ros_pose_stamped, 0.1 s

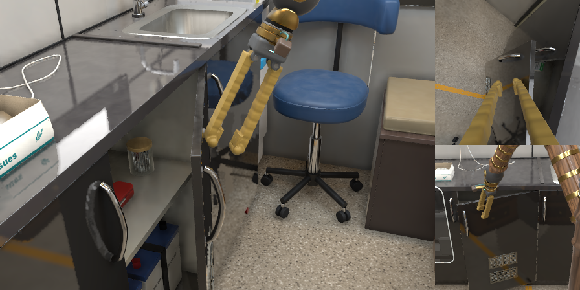R 854 518 281, 35 27 -90, 77 47 44, 34. Camera 584 1310 730, 30 -82 -48, -94 -33 -2
pose: {position: {x: 0.8544, y: 0.5179, z: 0.2812}, orientation: {x: 0.473, y: 0.851, z: 0.209, w: 0.090}}
gripper: {position: 0.0341}

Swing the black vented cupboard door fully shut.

pose: {position: {x: 0.9010, y: 0.5367, z: 0.2818}, orientation: {x: 0.459, y: 0.851, z: 0.228, w: 0.113}}
gripper: {position: 0.0342}
